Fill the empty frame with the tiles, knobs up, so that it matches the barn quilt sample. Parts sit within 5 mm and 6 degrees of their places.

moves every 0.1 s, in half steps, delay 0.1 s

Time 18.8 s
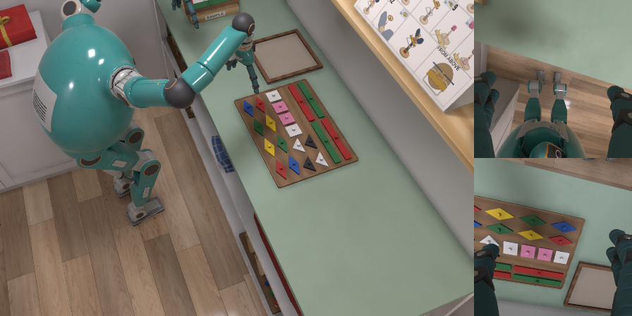C555 R505799540500600500442500581126t500425646i512574647m488574647e456763488 L449804632500600500559500419126t500575645i512426647m488426647e392760678

hold
B501499498
B502496494
B504492488
B506488481
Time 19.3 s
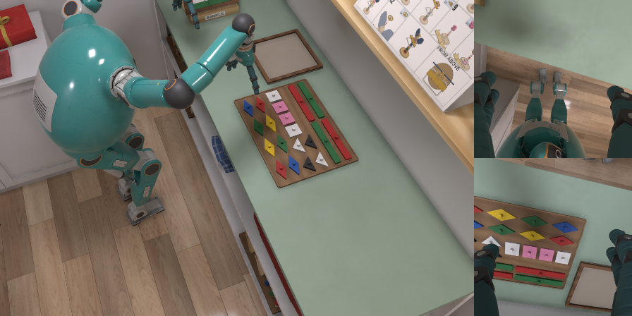C555 R505799538501600500443500582126t500425646i512574647m488574647e456763487 L450804631500600500558500419126t500575645i512426647m488426647e393760677

B508484475
B510480470
B512477464
B513474459
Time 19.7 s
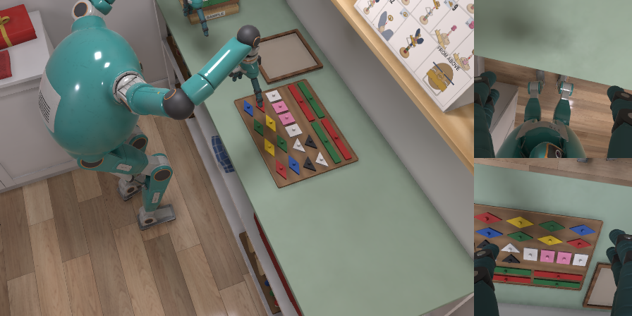C555 R509799522501600500450500586126t500425646i512574647m488574647e456764476 L462804620500600500551500414126t500575645i512426647m488426647e407760671

B514471454
B515468451
B516466447
B517464444
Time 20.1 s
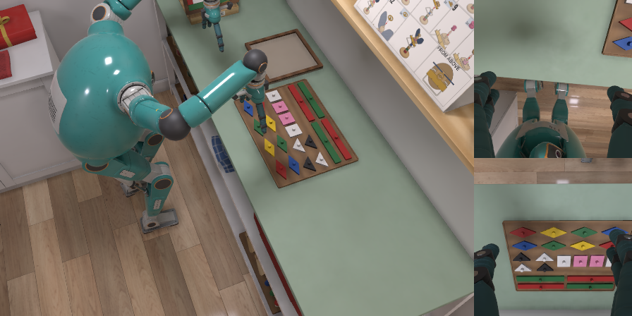C555 R514799494501600500462500593126t500425646i512574647m488574647e455764457 L480804597500600500539500408126t500575645i512426647m488426647e432760657

B518462442
B519461440
B519460439
B519460438
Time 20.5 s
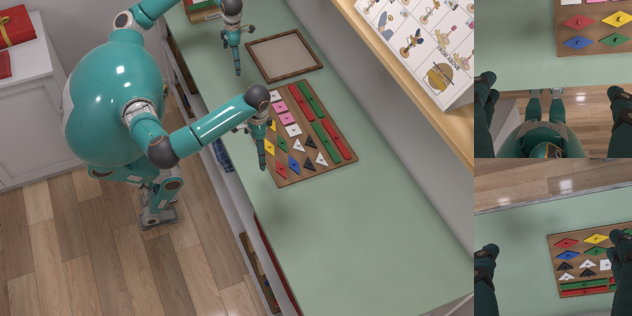C555 R513799458501600500479500598126t500425646i512574647m488574647e449764433 L498805566500600500522500402126t500575645i512426647m488426647e461760633

B518460439
B518461439
B518462441
B517463443
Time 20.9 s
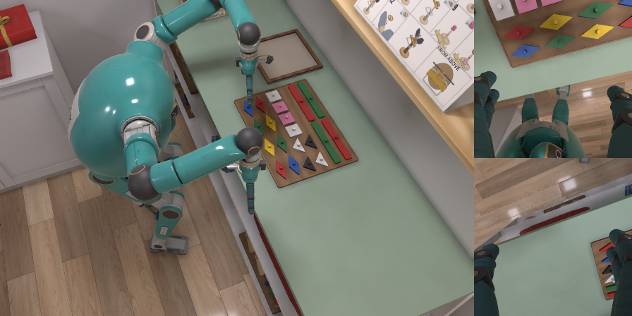C555 R506799421501600500497500600126t500425646i512574647m488574647e438764408 L511804530500600500504500400126t500575645i512426647m488426647e486760603

B517465446
B516467449
B515470453
B513473457
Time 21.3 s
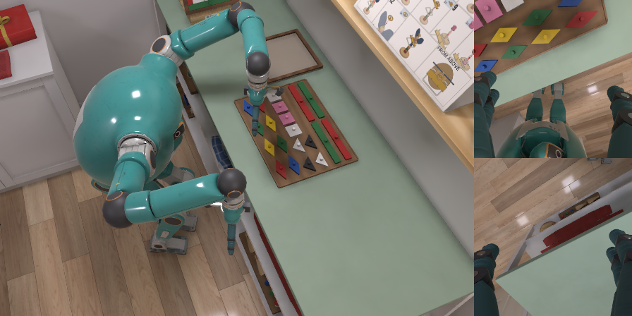C555 R494799391500600500513500599126t500425646i512574647m488574647e424764389 L517805497500600500488500401126t500575645i512426647m488426647e504760573

B512476462
B510479467
B509482473
B507486479
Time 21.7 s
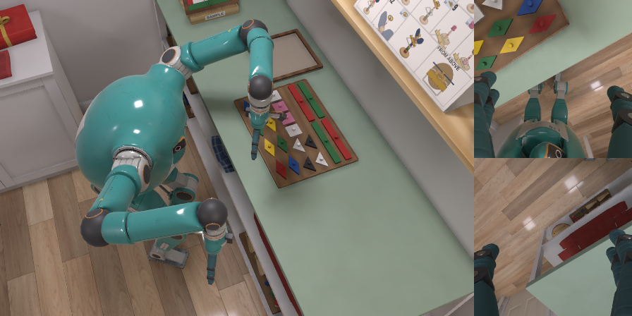C555 R483800372500600500524500597126t500425646i512574647m488574647e413764376 L517805475500600500477500403126t500575645i512426647m488426647e514760550

B505491485
B503495491
hold
hold
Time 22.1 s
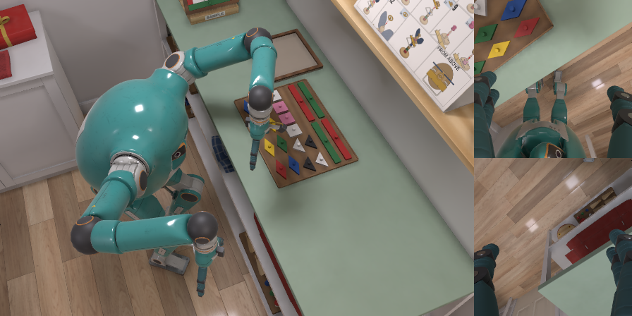C555 R479799365500600500528500596126t500425646i512574647m488574647e408764371 L517804467500600500473500404126t500575645i512426647m488426647e517760540

L508504505500498500500t500498500i500502500m500502500
L516508511500496500500t500490500i500510500m500510500
L530514517501492502500t500488500i500512500m500512500
L538520523500488500500t500489500i500511500m500511500
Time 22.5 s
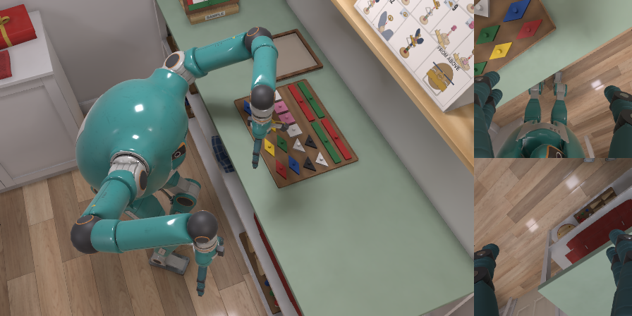C555 R479799365500600500528500596126t500425646i512574647m488574647e408763371 L519806468500600500475500403119t500569646i512433647m488433647e518761541

L549526528500486500500t500492500i500511500m500511500
L555528534500484500500t500494500i500511500m500511500
L561530537500482500500t500495500i500511500m500511500
L561530537500482500500t500494500i500511500m500511500
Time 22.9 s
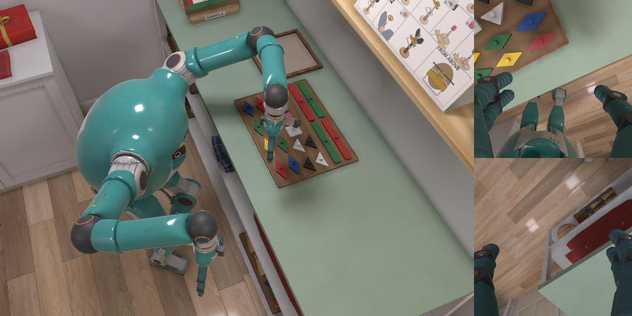C555 R479799365500600500528500596126t500425646i512574647m488574647e408764371 L530811475500600500486500401095t500558646i512446647m488446647e521764546

L560530535500484500500t500493500i500511500m500511500
L559532536500484500500t500492500i500511500m500511500
L559530536500482500500t500492500i500511500m500511500
L560530535500482500500t500491500i500512500m500512500
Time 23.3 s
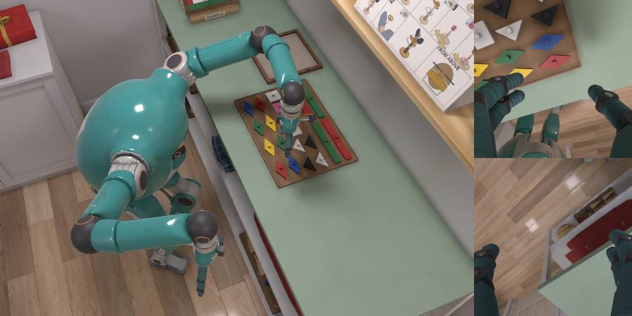C555 R479799365500600500528500596126t500425646i512574647m488574647e408764371 L543818483499600500499500400074t500550646i512459647m488459647e523769553

L560530535499484498500t500491500i500512500m500512500
L559532536502484499500t500491500i500512500m500512500
L558530534502482499500t500490500i500513500m500513500e503512512
L559530533500482500500t500488500i500513500m500513500
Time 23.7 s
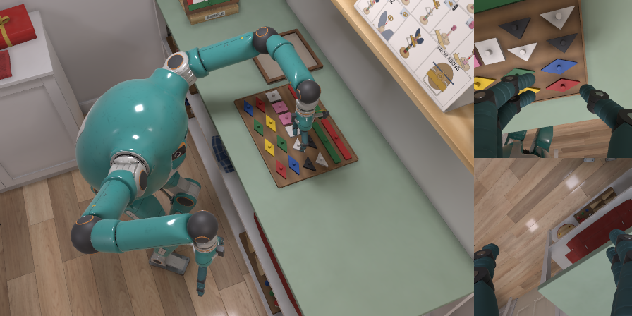C555 R479799365500600500528500596126t500425646i512574647m488574647e408764371 L556825491499600500512500401049t500540646i512473647m488473647e525774557

L560530535499484498500t500488500i500506500m500506500
L559532536500484500500t500487499i500506499m500506499
L560530535500482500500t500486499
L559530533499482498500t500498499
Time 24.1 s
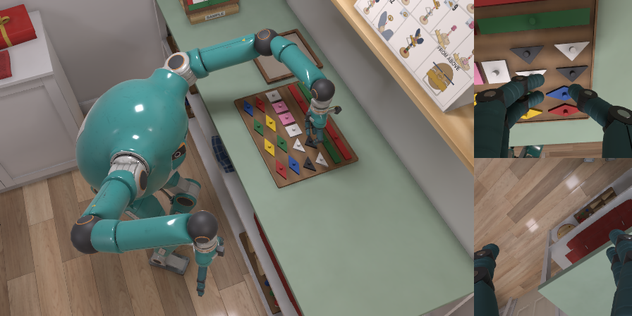C555 R479799365500600500528500596126t500425646i512574647m488574647e408764371 L568831499499600500524500403025t500525646i512483647m488483647e526778559

L559532533501484497500t500500499i500503500m500503500
L559530536502484499500t500498500i500499500m500499500
L559530536500482500500i500501500m500501500
L558530534500482500500t500497500i500499500m500499500
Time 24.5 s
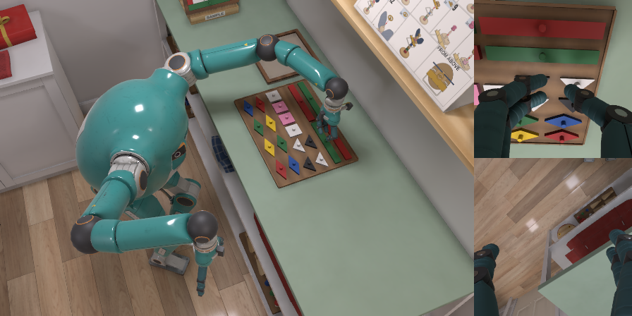C555 R479799365500600500528500596126t500425646i512574647m488574647e408764371 L581838506500600500537500407019t500521645i512485646m488485646e527782557

L553528530500486500500t500498500i500501500m500501500
L545522526500488500500
L531516518501490497500
L518510510501494497500
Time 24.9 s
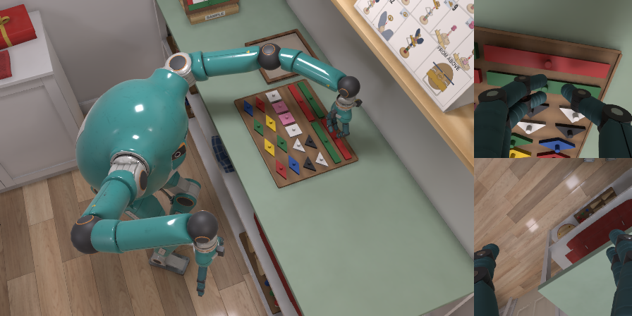C555 R479799365500600500528500596126t500425646i512574647m488574647e408764371 L592843513499600500546500411016t500518645i512485646m488485646e529788552

L509504506t500499500i500501500m500501500
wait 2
Lt500499500
Li500499500m500499500
hold
L501500497
hold
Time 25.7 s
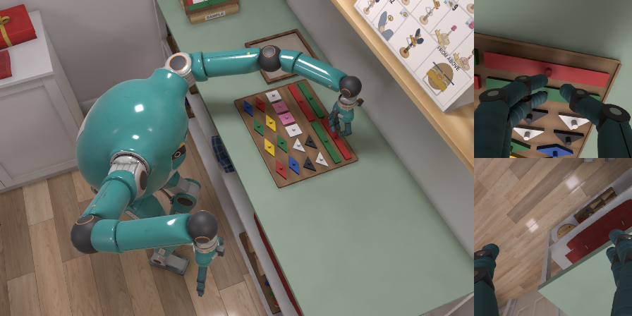C555 R479799365500600500528500596126t500425646i512574647m488574647e408764371 L593844514500600500548500412014t500517645i512486646m488486646e529789551

L501500497
hold
hold
hold
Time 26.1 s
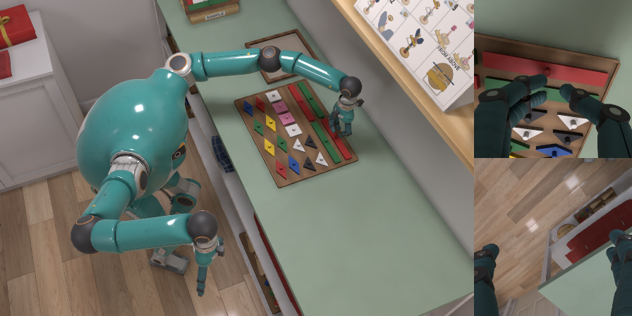C555 R479799365500600500528500596126t500425646i512574647m488574647e408764371 L594844513500600500548500412014t500517645i512485646m488485646e529789550

L500512504
L503524508
L504530510
L504528510
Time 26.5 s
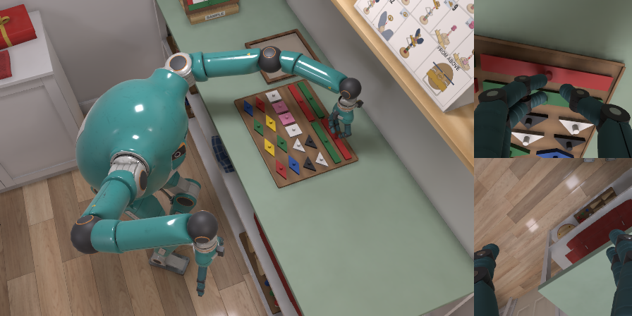C555 R479799365500600500528500596126t500425646i512574647m488574647e408764371 L594847514500600500548500412014t500517645i512485646m488485646e529790551

L502530506
L501530502t500497500i500504500m500504500
L500522500t500496500
L500512500t500496500i500504500m500504500
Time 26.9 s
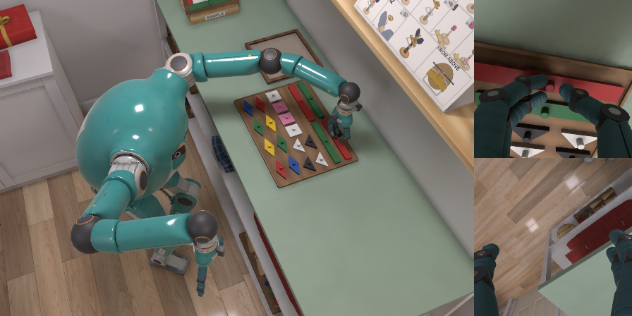C555 R479799365500600500528500596126t500425646i512574647m488574647e408764371 L594853515500600500548500412011t500515645i512487646m488487646e530793552

Lt500496500i500505500m500505500
L500502500t500496500i500505500m500505500
Lt500496500i500505500m500505500
Lt500499500i500501500m500501500
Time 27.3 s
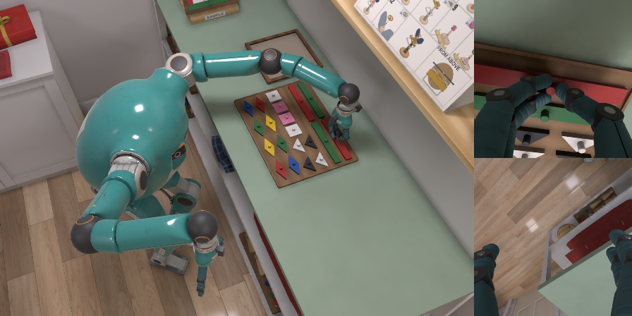C555 R479799365500600500528500596126t500425646i512574647m488574647e408764371 L594854515500600500548500412002t500511645i512491647m488491647e530794552

L500498500
L500488500t500499499i500500499m500500499
L500474500500498500500t500497499i500502499m500502499
L497462507500490500500
L493456519500482500500
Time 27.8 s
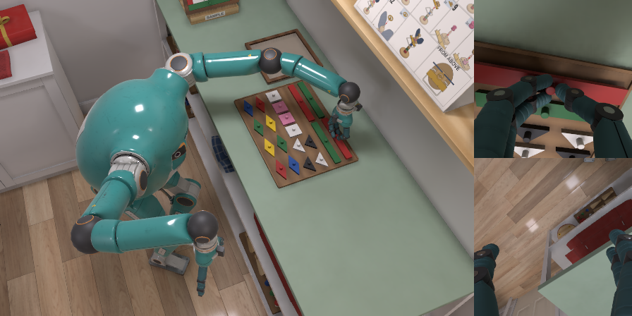C555 R479799365500600500528500596126t500425646i512574647m488574647e408764371 L594852515500600500548500412002t500511645i512491647m488491647e530793552

L487460535500472500500
L480468551501466502500
L475476566501462502500
L472484575500462500500e478474585
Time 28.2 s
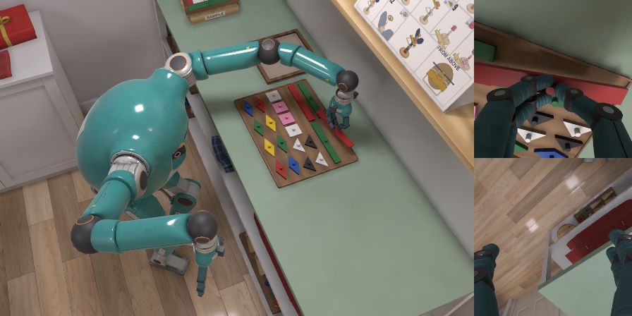C555 R479799365500600500528500596126t500425646i512574647m488574647e408764371 L591844522500600500564500423001t500510645i512492647m488491647e528787561

L469494581500462500500
L467498583498462501500
L467500583498464501500
L469500581501464502500
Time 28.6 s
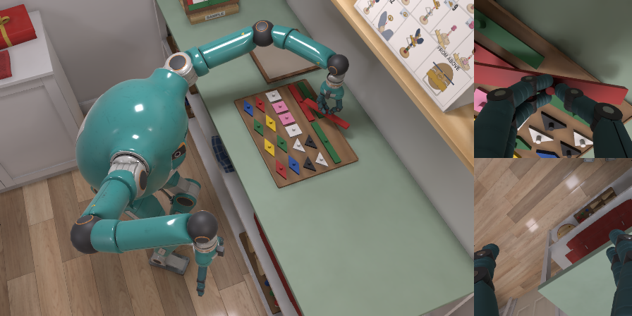C555 R479799365500600500528500596126t500425646i512574647m488574647e408763371 L585842539500600500583500444001t500510645i512492647m488491647e523783580

L469500581501462502500
L469500581501462502500
L469500581500462500500
L469500581500462500500
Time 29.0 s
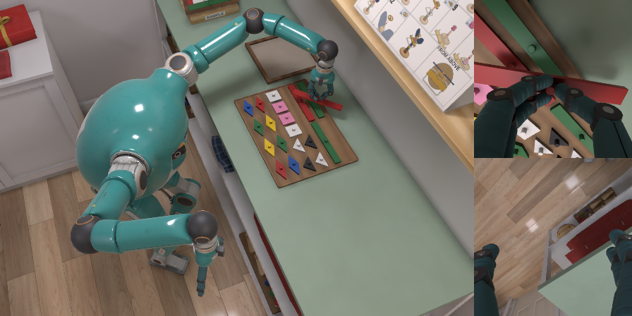C555 R479799365500600500528500596126t500425646i512574647m488574647e408763371 L578842556500600500595500469001t500510645i512492647m488491647e515782595

L469498581500464500500
L468498580501464502500
L468500580501462502500
L469500581501462502500
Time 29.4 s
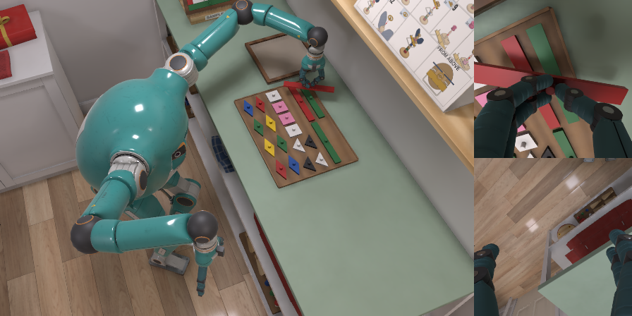C555 R479799365500600500528500596126t500425646i512574647m488574647e408763371 L571842574500600500600500497001t500510645i512492647m488491647e505782607

L469500581500464500500
L470500579500464500500
L472504572500462500500
L477508560501464502500
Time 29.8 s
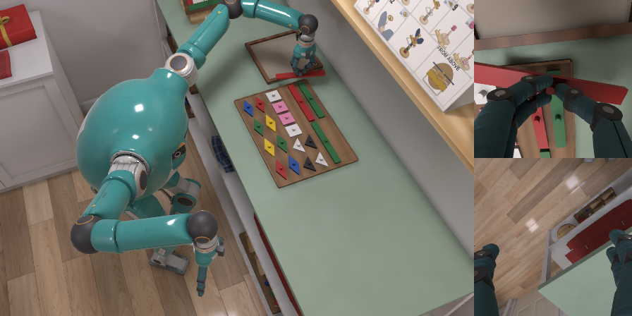C555 R479799365500600500528500596126t500425646i512574647m488574647e408763371 L564842591500600500597500525001t500510645i512492647m488491647e494782616

L485514543501470502500
L491514527500476500500
L496510512500486500500
hold
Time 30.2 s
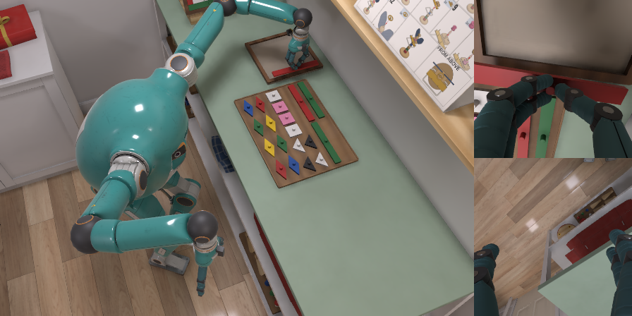C555 R479799365500600500528500596126t500425646i512574647m488574647e408763371 L560844601500600500589500546001t500510645i512492647m488491647e489783620

hold
hold
L493504512
L486510523
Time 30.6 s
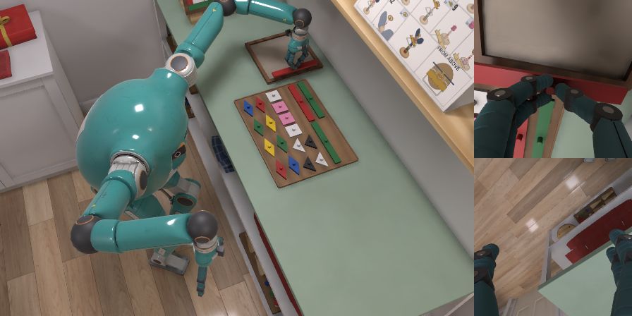C555 R479799365500600500528500596126t500425646i512574647m488574647e408763371 L560845602499600500588501548001t500510645i512492647m488491647e488783620

L484514527500502500500
L486516526
L491528515
L497538507
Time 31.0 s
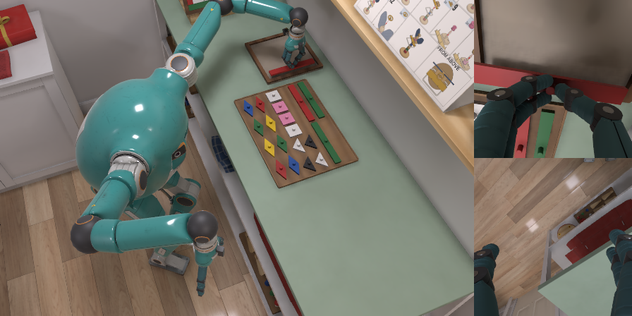C555 R479799365500600500528500596126t500425646i512574647m488574647e408763371 L557847607499600500588500547001t500510645i512492647m488491647e485783622

L500530500
L499518498
L498508497
L498504494t500498499
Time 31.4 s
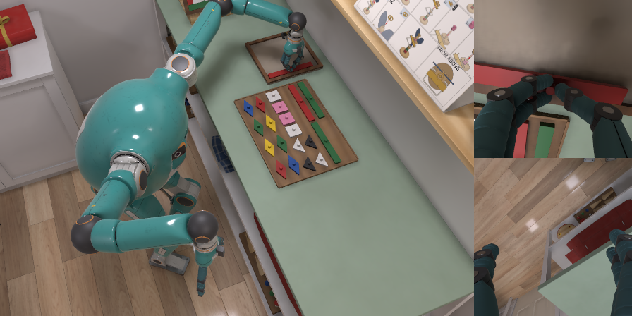C555 R479799365500600500528500596126t500425646i512574647m488574647e408763371 L556853607499600500588501547001t500510645i512492647m488491647e485784622

L500500496t500500499i500500499m500500499
Lt500503500i500496500m500496500
L500498500t500505500i500493500m500494500
Lt500505500m500494500
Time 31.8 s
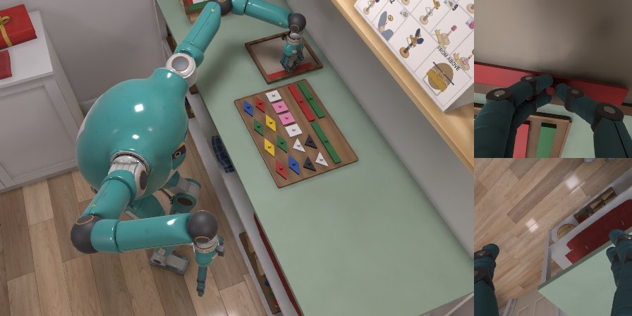C555 R479799365500600500528500596126t500425646i512574647m488574647e408763371 L556854607499600500588500547003t500511645i512491646m488491646e485784622

Lm500496500
hold
hold
hold
L500486500
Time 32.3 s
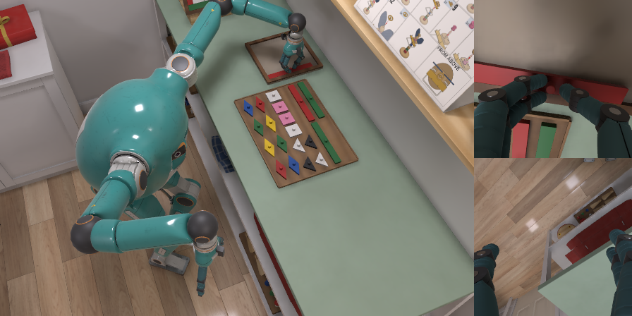C555 R479799365500600500528500596126t500425646i512574647m488574647e408763371 L556854607499600500588501547014t500516645i512485646m488485646e485784622

L501472497
L504462491500494500500
L506460480500486500500
L510466460500480500500
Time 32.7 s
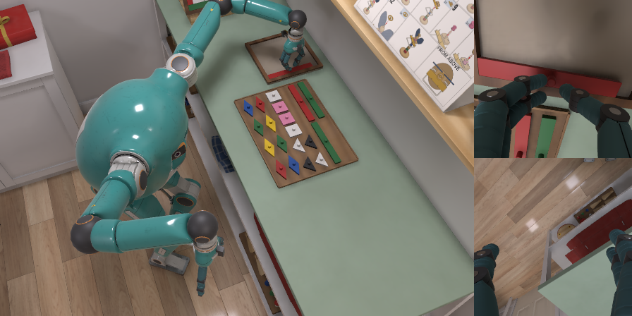C555 R479799365500600500528500596126t500425646i512574647m488574647e408763371 L556849606500600500587500549014t500516645i512485646m488485646e485783622

L516478440500476500500
L522488419500472500500
L526496407500472500500e550492466
L529500401500472500500
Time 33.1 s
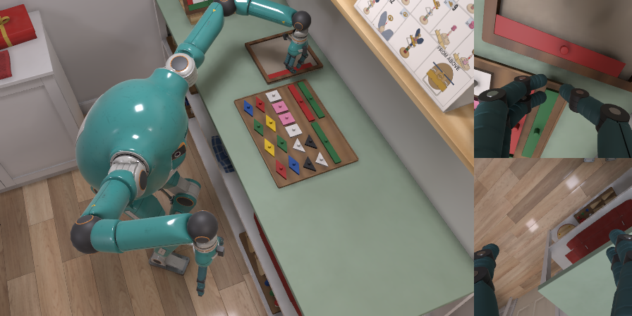C555 R479799365500600500528500596126t500425646i512574647m488574647e408763371 L560843594500600500577500563014t500516645i512485646m488485646e490783619

L529500401500472500500
L528502402500472500500
L528502402500474500500
L528500402500474500500
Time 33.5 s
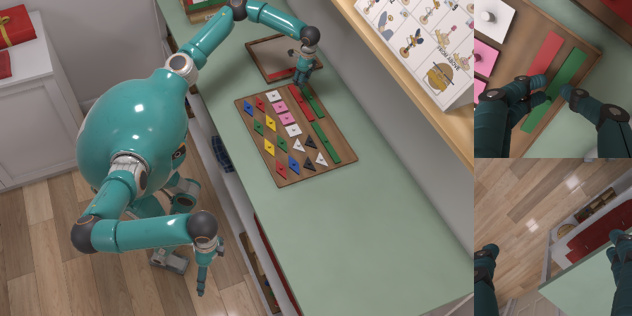C555 R479799365500600500528500596126t500425646i512574647m488574647e408763371 L566843573500600500563500578014t500516645i512485646m488485646e502781609

L528500402500472500500e550492437
L526500400500472500500
L526500400500472500500
L528500402499472498500
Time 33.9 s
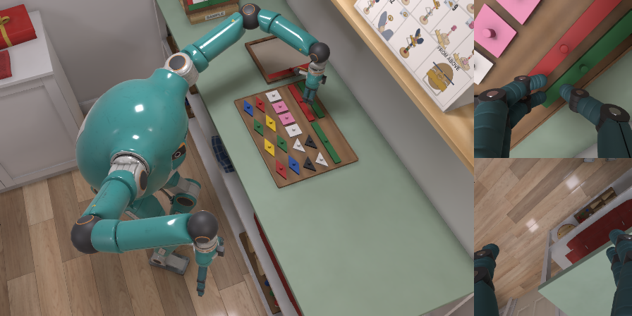C555 R479799365500600500528500596126t500425646i512574647m488574647e408764371 L572844551499600501546500589014t500516645i512485646m488485646e514780596

L528500402499472498500
L528504402500474500500
L529510403500474500500
L525516413500472500500
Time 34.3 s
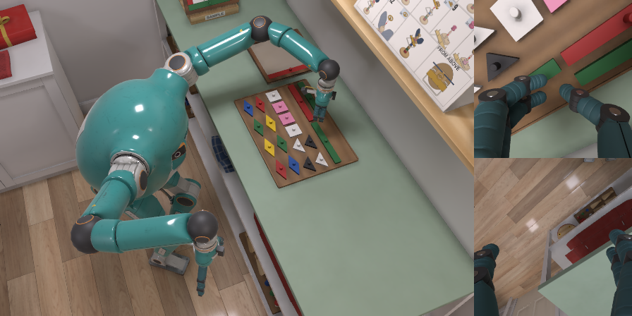C555 R479799365500600500528500596126t500425646i512574647m488574647e408764371 L578844530500600501527500596014t500516645i512485646m488485646e523781578

L520518428499472498500
L514518451499478498500
L509516470499484498500
L505510485500490500500
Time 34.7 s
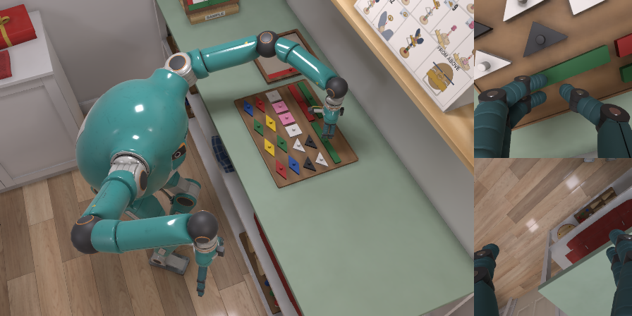C555 R479799365500600500528500596126t500425646i512574647m488574647e408764371 L583847514500600500508500600014t500516645i512485646m488485646e527784563

hold
hold
hold
hold
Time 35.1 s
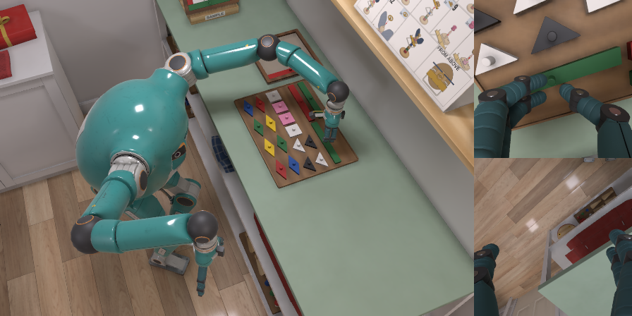C555 R479799365500600500528500596126t500425646i512574647m488574647e408764371 L584848512500600500503500600014t500516645i512485646m488485646e528785561

L499508503
L500516504
L500522504
L501526502t500497500i500504500m500504500
L500522500t500496500i500505500m500505500
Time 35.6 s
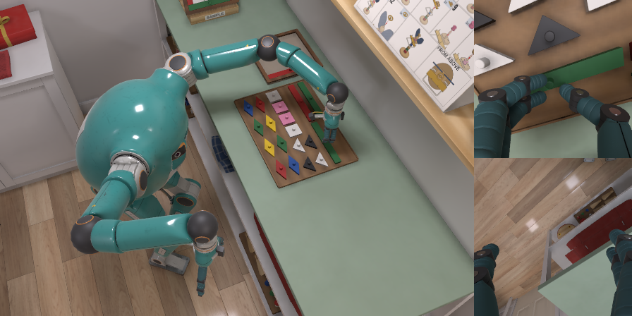C555 R479799365500600500528500596126t500425646i512574647m488574647e408764371 L583851513500600500503500600014t500516645i512485646m488485646e528787561

L499512498t500496500
L500504500t500496500i500505500m500505500
L500502500t500496500i500505500m500505500
Lt500496500i500505500m500505500
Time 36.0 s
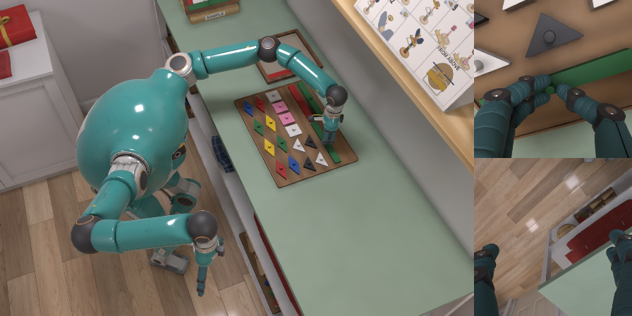C555 R479799365500600500528500596126t500425646i512574647m488574647e408764371 L584854513500600500503500600005t500512645i512490647m488490647e528788561

Lt500501500i500501500m500503500
L500500500t500499499i500501499m500501499
L500488500
L499474503t500497499i500502499m500501499e497482502
L496460509e490474511
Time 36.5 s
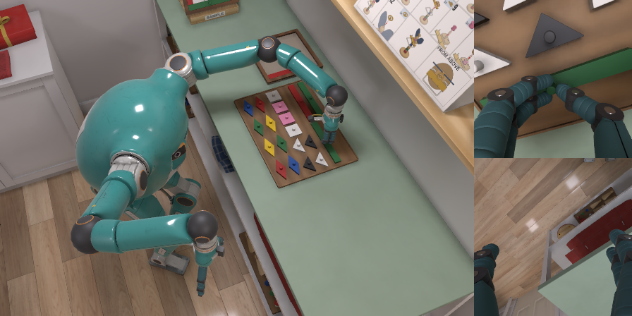C555 R479799365500600500528500596126t500425646i512574647m488574647e408764371 L583854513500600500504500600002t500511645i512492647m488492647e528788561

L490458521e489472524
L480464539
L471466559
L461480580
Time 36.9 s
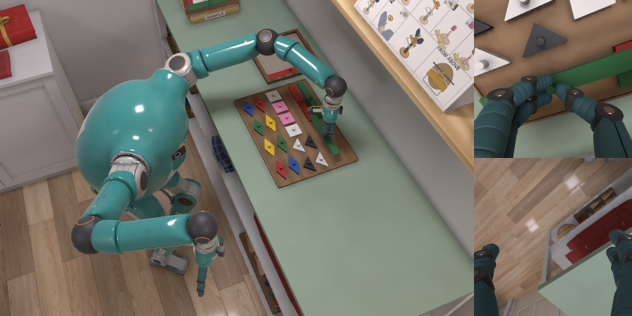C555 R479800365500600500528500596126t500425646i512574647m488574647e408764371 L581846518500600500503500600002t500511645i512492647m488492646e526782567

L454494591
L451500598
L451500598
L453500597
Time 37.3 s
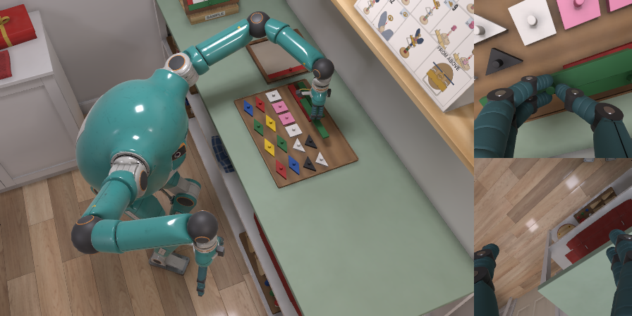C555 R479799365500600500528500596126t500425646i512574647m488574647e408764371 L572843536500600500503500600002t500511645i512492647m488492646e518779587

L451498595
L450498596
L451500598
L451500598
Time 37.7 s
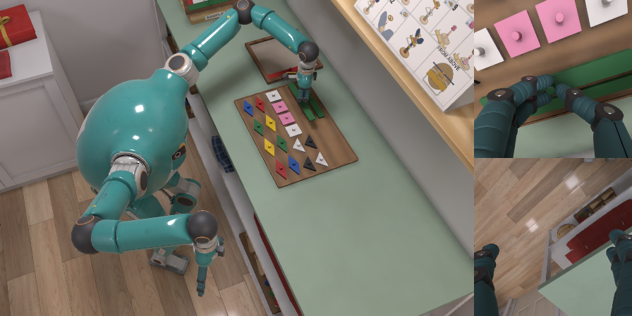C555 R479799365500600500528500596126t500425646i512574647m488574647e408764371 L561843557500600500503500600002t500511645i512492647m488492646e505780605

L451500598
L451500598
L453500597
L451500595
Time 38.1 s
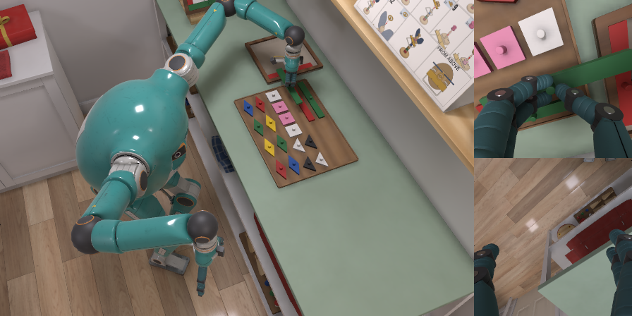C555 R479799365500600500528500596126t500425646i512574647m488574647e408764371 L550843578500600500503500600002t500511645i512492647m488492646e489782619

L450500596500500500500
L451500598
L453498597
L453500597e424518522
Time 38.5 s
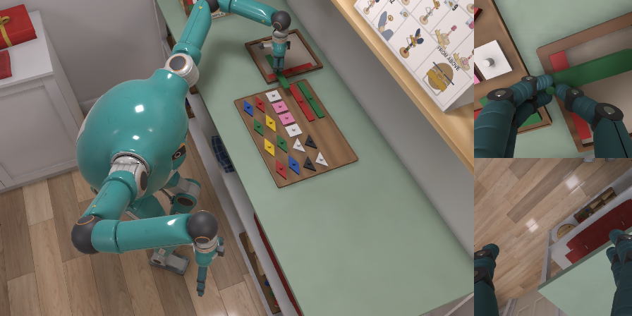C555 R479799365500600500528500596126t500425646i512574647m488574647e408764371 L539843599500600500504500600002t500511645i512492647m488492646e471784627

L451500595e433520517
L457504585e441516512
L462510571
L476514551
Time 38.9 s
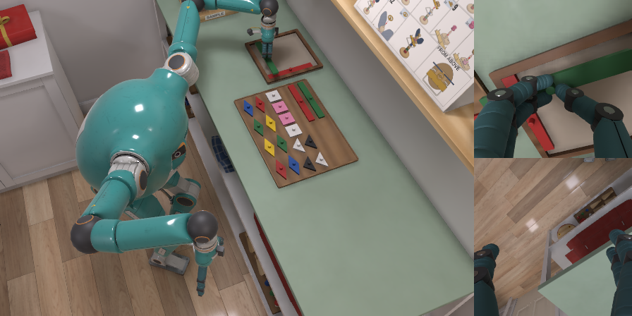C555 R479799365500600500528500596126t500425646i512574647m488574647e408763371 L529844618500600499504501600002t500511645i512492647m488492646e456788631

L484516531
L492508514
hold
hold
